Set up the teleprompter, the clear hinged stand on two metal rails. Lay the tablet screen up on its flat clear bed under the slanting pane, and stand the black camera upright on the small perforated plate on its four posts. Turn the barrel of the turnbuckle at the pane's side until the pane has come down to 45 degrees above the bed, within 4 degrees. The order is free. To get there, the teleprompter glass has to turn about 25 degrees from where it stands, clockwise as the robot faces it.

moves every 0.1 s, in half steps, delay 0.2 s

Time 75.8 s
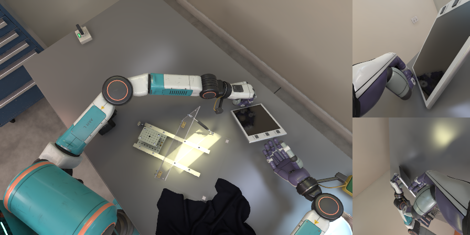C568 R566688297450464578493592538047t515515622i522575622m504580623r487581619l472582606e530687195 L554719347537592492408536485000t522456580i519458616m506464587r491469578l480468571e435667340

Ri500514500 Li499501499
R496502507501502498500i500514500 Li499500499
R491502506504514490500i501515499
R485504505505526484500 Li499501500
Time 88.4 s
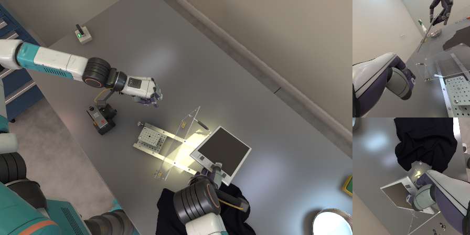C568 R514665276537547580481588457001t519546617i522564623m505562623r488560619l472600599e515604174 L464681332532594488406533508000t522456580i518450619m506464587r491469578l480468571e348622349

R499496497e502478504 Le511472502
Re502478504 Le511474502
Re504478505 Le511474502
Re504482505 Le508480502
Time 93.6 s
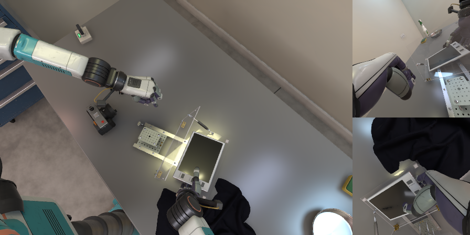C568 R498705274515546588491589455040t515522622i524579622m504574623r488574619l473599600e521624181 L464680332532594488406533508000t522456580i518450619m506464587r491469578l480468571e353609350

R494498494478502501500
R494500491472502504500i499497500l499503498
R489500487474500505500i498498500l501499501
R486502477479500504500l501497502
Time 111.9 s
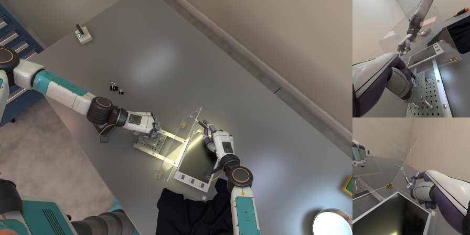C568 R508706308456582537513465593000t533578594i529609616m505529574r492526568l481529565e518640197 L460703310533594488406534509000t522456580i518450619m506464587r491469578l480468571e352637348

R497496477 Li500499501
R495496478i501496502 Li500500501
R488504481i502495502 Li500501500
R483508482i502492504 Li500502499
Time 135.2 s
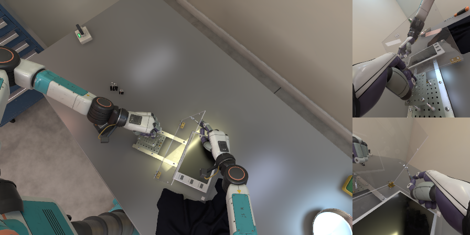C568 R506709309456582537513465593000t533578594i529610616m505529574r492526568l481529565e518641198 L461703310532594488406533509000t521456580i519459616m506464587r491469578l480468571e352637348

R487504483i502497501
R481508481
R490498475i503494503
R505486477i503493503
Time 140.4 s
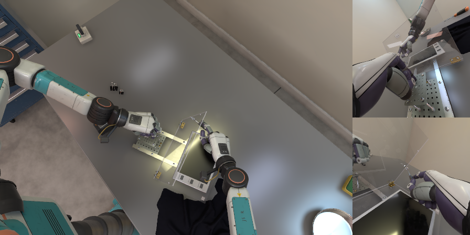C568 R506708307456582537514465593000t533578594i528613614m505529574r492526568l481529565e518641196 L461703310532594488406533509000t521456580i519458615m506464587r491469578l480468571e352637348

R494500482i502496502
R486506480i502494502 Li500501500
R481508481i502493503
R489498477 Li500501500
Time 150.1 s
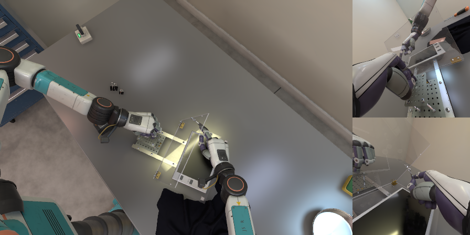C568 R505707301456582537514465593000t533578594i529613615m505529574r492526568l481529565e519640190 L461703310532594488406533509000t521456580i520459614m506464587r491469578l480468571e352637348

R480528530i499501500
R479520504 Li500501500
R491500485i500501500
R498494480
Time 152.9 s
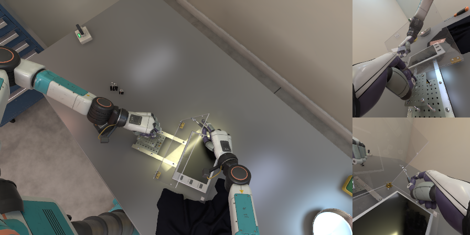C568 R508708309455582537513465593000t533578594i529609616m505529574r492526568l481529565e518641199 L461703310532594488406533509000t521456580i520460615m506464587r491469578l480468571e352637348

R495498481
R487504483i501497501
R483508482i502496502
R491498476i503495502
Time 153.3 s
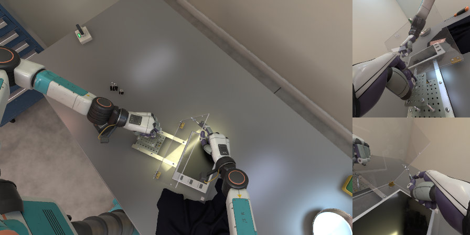C568 R506708306456582537514465593000t533578594i527614614m505529574r492526568l481529565e518640195 L461703310532594488406533509000t521456580i520460615m506464587r491469578l480468571e352637348

R503486476i503492504
R523482509i503492504
R537488544i500496502
R510510548i500499501
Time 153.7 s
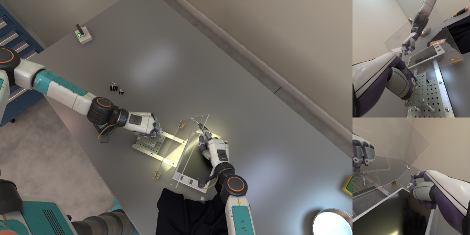C568 R505708302456582537514465593000t533578594i529614614m505529574r492526568l481529565e519639190 L461703310532594488406533509000t521456580i520460615m506464587r491469578l480468571e352637348

R480528530
R479520504 Li499498501
R492500486
R498494480
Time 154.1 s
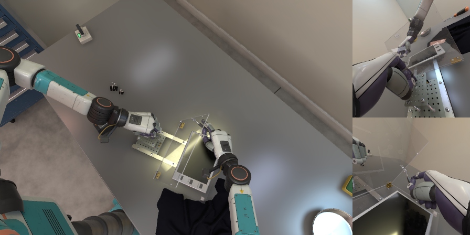C568 R507709309456582537513465593000t533578594i529610616m505529574r492526568l481529565e518641199 L461703310532594488406533509000t521456580i520460615m506464587r491469578l480468571e352637348

R495498481i500499500 Li499498501
R487504483
R483508482i501495502
R491498476i502493503
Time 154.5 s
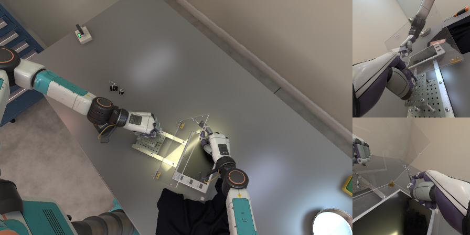C568 R506708306456582537514465593000t533578594i528615614m505529574r492526568l481529565e518640195 L461703310532594488406533509000t521456580i520460615m506464587r491469578l480468571e352637348

R504486474i502489505
R524484507i503490504 Li499497501
R537488544i501498501
R510510548i500501500 Li499498501
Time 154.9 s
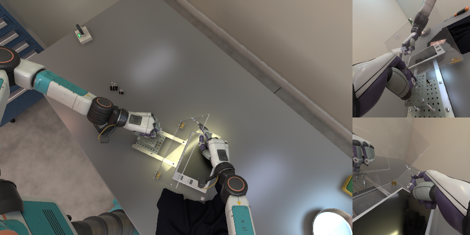C568 R505707301456582537514465593000t533578594i528611615m505529574r492526568l481529565e519639190 L461703310532594488406533509000t521456580i520460615m506464587r491469578l480468571e352637348

R478528531
R478518505 Li499499501
R494500487i500501500
R501496487
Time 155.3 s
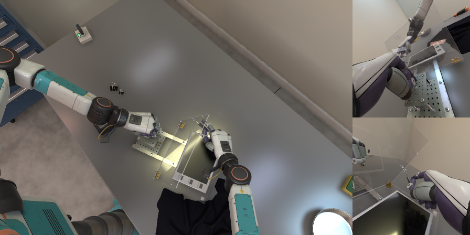C568 R507709309456582537513465593000t533578594i529610616m505529574r492526568l481529565e518641199 L461703310532594488406533509000t521456580i520459615m506464587r491469578l480468571e352637348

hold
hold
R497500489i501498500 Li500499501
R495498478i501497500
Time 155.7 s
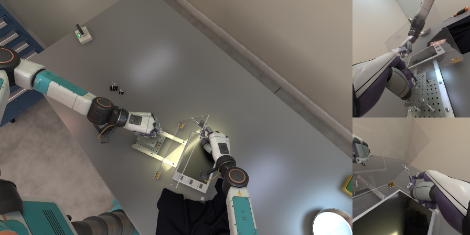C568 R506709307456582537513465593000t533578594i528612615m505529574r492526568l481529565e518641197 L461703310532594488406533509000t521456580i520460614m506464587r491469578l480468571e352637348

R489504477
R482508480i502496502
R490498475i502492504
R505488477i503490505 Li499498501
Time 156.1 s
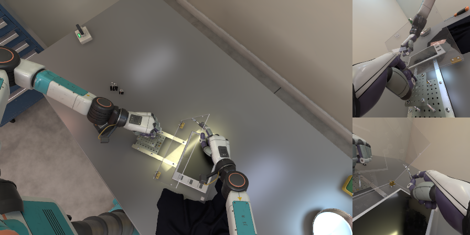C568 R506708304456582538514465593000t533578594i528616612m505529574r492526568l481529565e518640193 L461703310532594488406533509000t521456580i520460615m506464587r491469578l480468571e352637348

R526482511i501494503
R536488545i499500500 Li499498501
R510510548 Li499498501
R480528530i499502499 Li499497501
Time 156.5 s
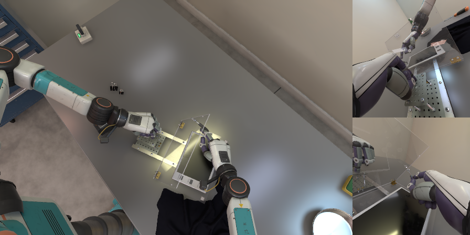C568 R507706301456582537514465593000t533578594i530608616m505529574r492526568l481529565e519638191 L461703310532594488406533509000t521456580i519460615m506464587r491469578l480468571e352637348

R479518504
R492500486
R496496479
R495498481
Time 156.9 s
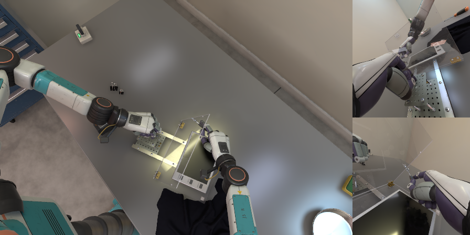C568 R506709308456582537513465593000t533578594i528611615m505529574r492526568l481529565e518641198 L461703310532594488406533509000t521456580i520459615m506464587r491469578l480468571e352637348

R488504481i502496502
R481506481
R490498475i503491504 Li499498501
R505488477i503490505
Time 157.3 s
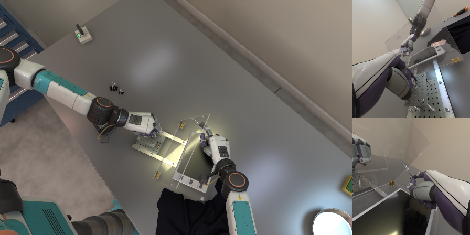C568 R506708304456582537514465593000t533578594i527617612m505529574r492526568l481529565e519640193 L461703310532594488406533509000t521456580i520460614m506464587r491469578l480468571e352637348

R526482511 Li499499501
R536488545i499500500e500498542
R510510548i499502499
R480528530 Li500500501
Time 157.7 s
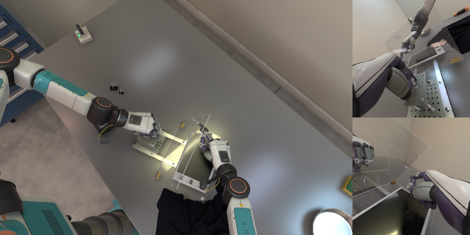C568 R506707300456582537514465593000t533578594i530609616m505529574r492526568l481529565e519638191 L461703310532594488406533509000t521456580i519459615m506464587r491469578l480468571e352637348

R479518504
R492502483 Li500499500
R496496479 Li500502499
R495498481 Li500501499
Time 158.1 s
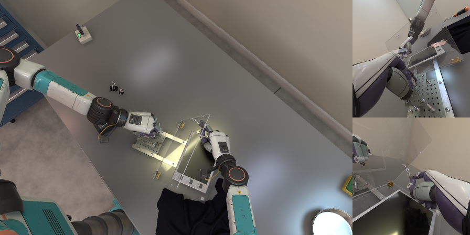C568 R506709308456582537513465593000t533578594i529611615m505529574r492526568l481529565e518642197 L461703310532594488406533509000t521457580i520460615m506464587r491469578l480468571e352637348

R487502483i502495502 Li499498501
R481506481
R490498475 Li498496502
R505488477
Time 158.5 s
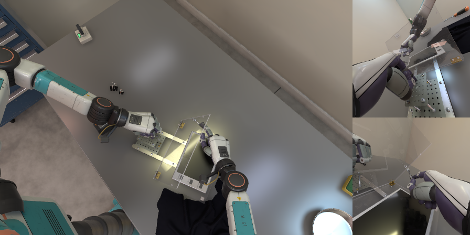C568 R506708304456582538514465593000t533578594i527617613m505529574r492526568l481529565e518641193 L461703310532594488406533509000t521456580i520461614m506464587r491469578l480468571e352637348

R527484509i501494503 Li498495502
R537488544i500499501 Li498495502
R509510547 Li498495502
R478528531i499501499
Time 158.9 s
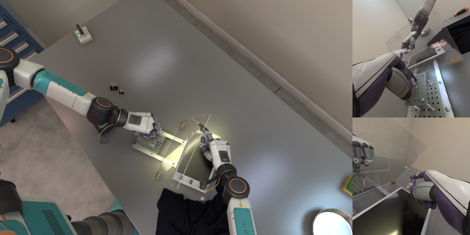C568 R507706302456582537514465593000t533578594i530610616m505529574r492526568l481529565e519639191 L460703310532594488406533509000t521456580i519460615m506464587r491469578l480468571e352637348

R479520504
R493502484
R497494477
R495496481i501498501
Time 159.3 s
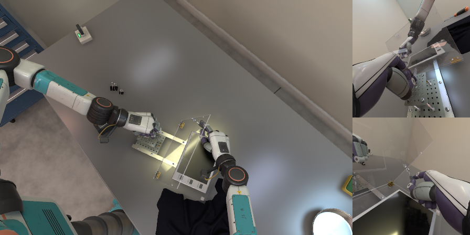C568 R506709308456582537513465593000t533578594i528611615m505529574r492526568l481529565e518642198 L461703310532594488406533509000t521456580i520460615m506464587r491469578l480468571e352637348

R487504483i502498501
R483508482i503497502
R491498476i503495503
R505486477i503492504
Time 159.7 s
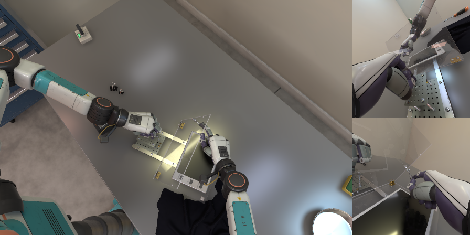C568 R506708304456582537514465593000t533578594i527615613m505529574r492526568l481529565e518641193 L461703310532594488406533509000t521456580i520460614m506464587r491469578l480468571e352637348

R526482511i501493503
R535490542i500497501
R509512547i499500500 Li498496502
R481528531
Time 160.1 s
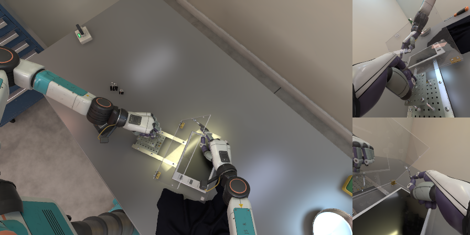C568 R507706302456582537514465593000t533578594i530610616m505529574r492526568l481529565e519639191 L460703310532594488406533509000t521456580i519459615m506464587r491469578l480468571e352637348

R479518504
R492500486
R496494479
R495498481i501497501
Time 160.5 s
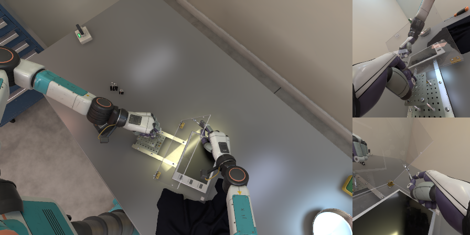C568 R506709308456582537513465593000t533578594i528612615m505529574r492526568l481529565e518642197 L461703310532594488406533509000t521456580i520460615m506464587r491469578l480468571e352637348

R487504483i502495502
R483508482
R490500475 Li498496502
R505488477i503492504
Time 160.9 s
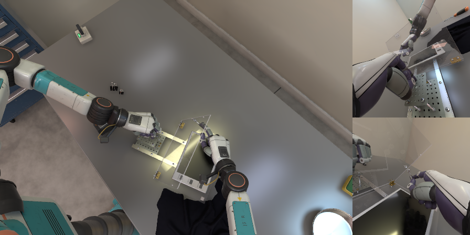C568 R506708304456582538514465593000t533578594i527617612m505529574r492526568l481529565e518641193 L461703310532594488406533509000t521456580i520460614m506464587r491469578l480468571e352637348

R527482509i501494503
R537488544i500499501
R509512547i499501500
R478528531
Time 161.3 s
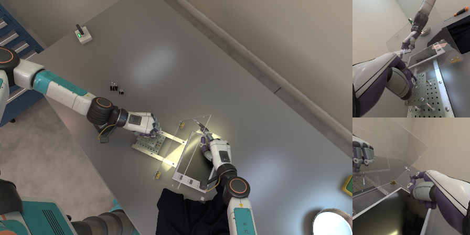C568 R507706301456582537514465593000t533578594i530609616m505529574r492526568l481529565e519639191 L461703310532594488406533509000t521456580i520460615m506464587r491469578l480468571e352637348

R479520504
R493500484
R497494477i500498500
R494498480i501497501
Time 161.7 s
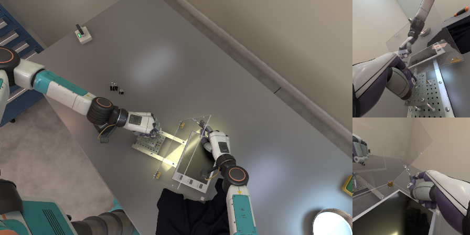C568 R506709308456582537513465593000t533578594i529611616m505529574r492526568l481529565e518642198 L461703310532594488406533509000t521456580i520460615m506464587r491469578l480468571e352637348

R487506483
R483508482i502495502
R490498475i503494503
R505488477i503491504
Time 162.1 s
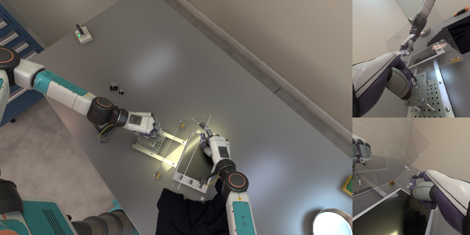C568 R506708304456582537514465593000t533578594i527616613m505529574r492526568l481529565e518641193 L461703310532594488406533509000t521456580i520460614m506464587r491469578l480468571e352637348

R526482511
R536488545i500499501
R510510548i499501500
R480528530
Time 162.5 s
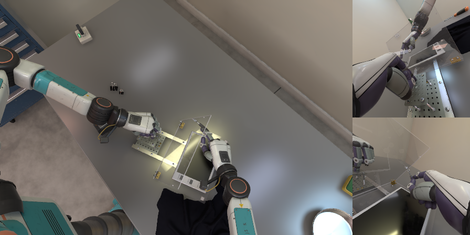C568 R507706301456582537514465593000t533578594i530609616m505529574r492526568l481529565e519639191 L461703310532594488406533509000t521456580i520460615m506464587r491469578l480468571e352637348

R479520504
R494500487
hold
R499500495
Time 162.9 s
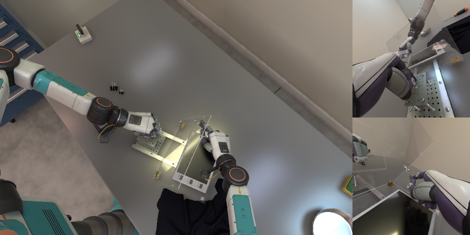C568 R506709308456582537513465593000t533578594i529611616m505529574r492526568l481529565e518641198 L461703310532594488406533509000t521456580i520460615m506464587r491469578l480468571e352637348

Ri501497501
Ri502496501
hold
R499500490i502495502
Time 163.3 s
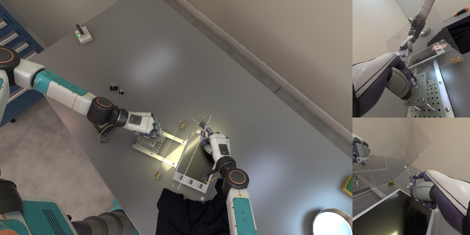C568 R506709306456582537514465593000t533578594i528613614m505529574r492526568l481529565e518641196 L461703310532594488406533509000t521456580i520460614m506464587r491469578l480468571e352637348

R495500481i502496502
R486504480
R481508481
R490500478i503492503
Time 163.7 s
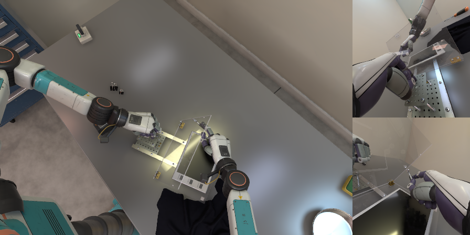C568 R506709305456582537514465593000t533578594i528614613m505529574r492526568l481529565e518640194 L461703310532594488406533509000t521456580i520460614m506464587r491469578l480468571e352637348

R504488479i503491504 Li498495502
R527482509i500495502
R537488544i498500500
R510510548i498502499
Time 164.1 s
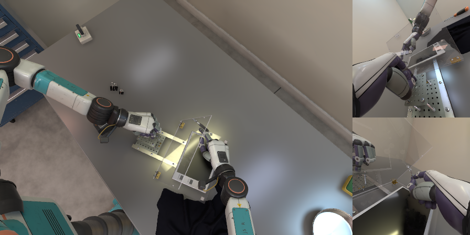C568 R505708300456582537514465593000t533578594i530610615m505529574r492526568l481529565e519639189 L461703310532594488406533509000t521456580i520460615m506464587r491469578l480468571e352637348

R478528531 Li499497502
R477520503i500501500
R493500484 Li499498502
R496494479
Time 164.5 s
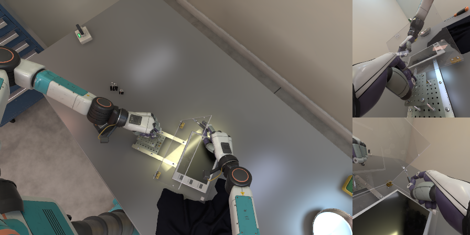C568 R508708308456582537513465593000t533578594i529609616m505529574r492526568l481529565e518641198 L461703310532594488406533509000t521456580i520460614m506464587r491469578l480468571e352637348

R495498481
R487504483i502495502
R481508481i502494503 Li499497501
R490500475i503493503
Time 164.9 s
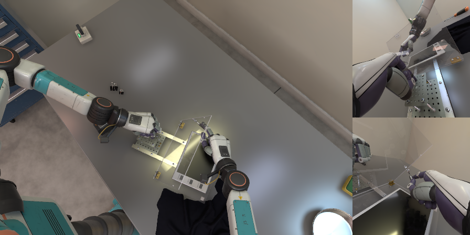C568 R506708305456582537514465593000t533578594i528615613m505529574r492526568l481529565e518640194 L461703310532594488406533509000t521456580i520461615m506464587r491469578l480468571e352637348

R505488477 Li499496502
R528482512i501495502 Li499495502
R536488545i499499500
R510510548i499501500
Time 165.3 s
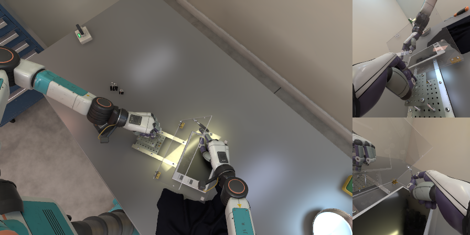C568 R505707300456582537514465593000t533578594i530610616m505529574r492526569l481529565e519639189 L461703310532594488406533509000t521456580i520460614m506464587r491469578l480468571e352637348

R480528530
R477520503 Li499496502
R491500485
R496496479 Li499497502
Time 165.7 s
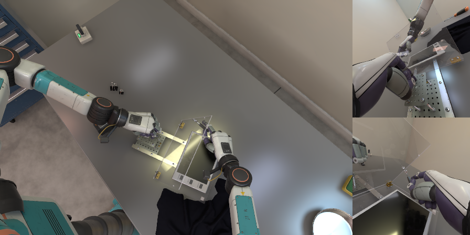C568 R507709308456582537513465593000t533578594i529610616m505529574r492526569l481529565e518641198 L461703310532594488406533509000t521456580i520460614m506464587r491469578l480468571e352637348

R495498481 Li499497502
R488504481i501494502 Li499498502
R482508480i502493503 Li499499501
R490500475
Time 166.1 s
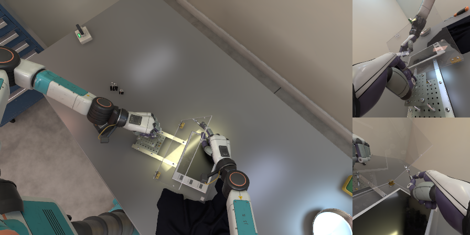C568 R506709305456582537514465593000t533578594i528616613m505529574r492526569l481529565e518640194 L461703310532594488406533509000t521456580i520460614m506464587r491469578l480468571e352637348

R505488477i503492503
R528482512i501495502
R536488545i499500500
R509510547i499501500
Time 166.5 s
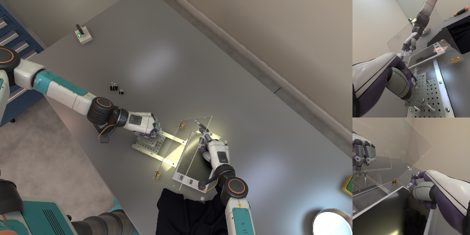C568 R505708300456582537514465593000t533578594i529611615m505529574r492526568l481529565e519639189 L461703310532594488406533509000t521456580i520460614m506464587r491469578l480468571e352637348

R480528530 Li499498501
R479520504
R491500485
R497494477
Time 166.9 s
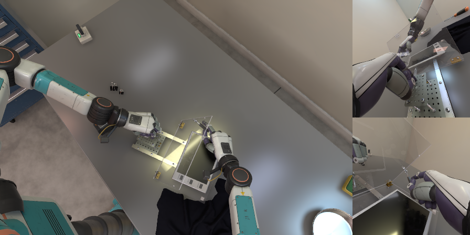C568 R507709308456582537513465593000t533578594i529610616m505529574r492526569l481529565e518641198 L461703310532594488406533509000t521456580i520460614m506464587r491469578l480468571e352637348

R495496481
R487504483i502495502
R481508481
R490500475i503494503
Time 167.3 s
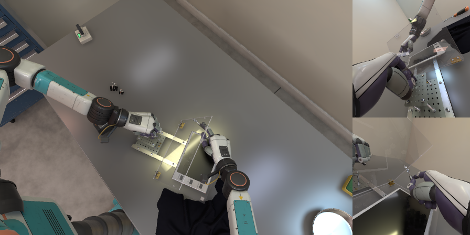C568 R506709305456582537514465593000t533578594i527615613m505529574r492526569l481529565e519640194 L461703310532594488406533509000t521456580i520461614m506464587r491469578l480468571e352637348

R505488477i503490505
R526482511i501495502e502490508
R534488544i500499500
R509510547i499502499
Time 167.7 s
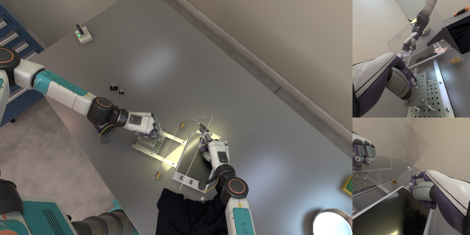C568 R505708300456582537514465593000t533578594i530610616m505529574r492526569l481529565e519639190 L461703310532594488406533509000t521456580i520460614m506464587r491469578l480468571e352637348

R481528531
R479520504
R492500483
R496494479
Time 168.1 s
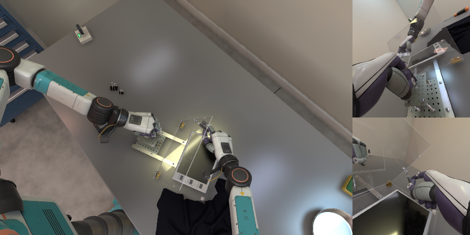C568 R507709308456582537513465593000t533578594i529610616m505529574r492526569l481529565e518642198 L461703310532594488406533509000t521456580i520460614m506464587r491469578l480468571e352637348

R495498481
R487504483i502495502
R481508481
R490498475i503491504
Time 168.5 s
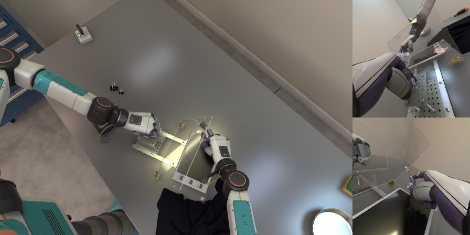C568 R506709305456582537514465593000t533578594i527616613m505529574r492526569l481529565e518641194 L461703310532594488406533509000t521456580i520461614m506464587r491469578l480468571e352637348

R505486477i503489505
R526482511i502494503
R534488544i500501500
R509512547i499503499
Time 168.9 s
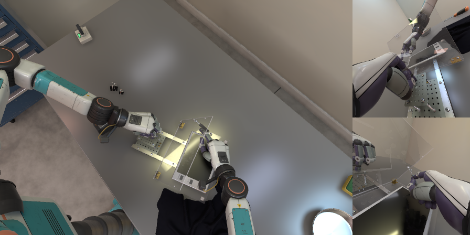C568 R505708300456582537514465593000t533578594i529611615m505529574r492526569l481529565e519640189 L461703310532594488406533509000t521456580i520460614m506464587r491469578l480468571e352637348

R481528531
R479520504
R491502485
R496494479
